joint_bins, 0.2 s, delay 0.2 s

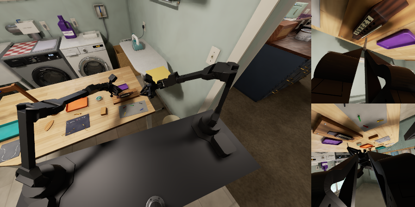R joints 37 11 116 94 27 -116, 408 -97 158, 32 80 -51, -94 34 -5, 20. L joints 35 41 73 44 27 -60, 560 44 91, 38 -65 -66, 87 49 2, 6. Camera -135 -24 701, 60 -20 -78, -32 -95 0

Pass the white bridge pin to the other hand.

128 128 128 128 128 128 77 128 133 121 120 133 137 0
